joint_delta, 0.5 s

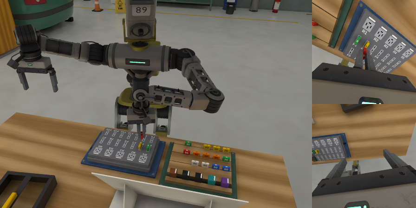R joints 128 62 -100 97 -69 111 -143, 400 -330 314, 0 0 -100, 0 -100 0, 110. L joints 78 26 -76 109 82 -102 93, 386 62 111, 0 0 -100, 22 -98 0, 8. Torso joints 426. Base. Camera 1177 208 790, -83 -9 -55, -12 99 1

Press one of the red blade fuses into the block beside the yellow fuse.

L476430460444454538329492 B500500500
